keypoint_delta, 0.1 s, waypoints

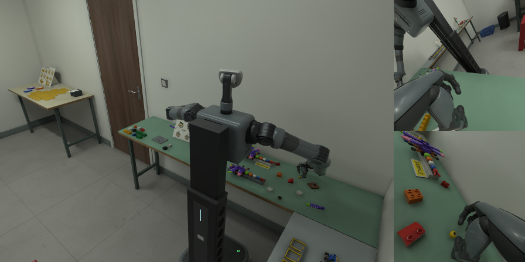R 744 1079 1389, -1 100 -1, 5 1 100, 14, tips 17 26 107, 26 67 109, 6 44 75, -13 41 67. L -48 965 1779, 1 100 -2, -29 2 96, 13, tips 17 -26 108, 26 -67 109, 6 -44 75, -13 -41 67. Base. Camera 1889, 0 46 89, 100 0 0

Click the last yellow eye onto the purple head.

R500509501t500499500i500500501m500500500r500500500 L500500499500499497498500505t500501501i500500500m500500500r500500500 B500500500
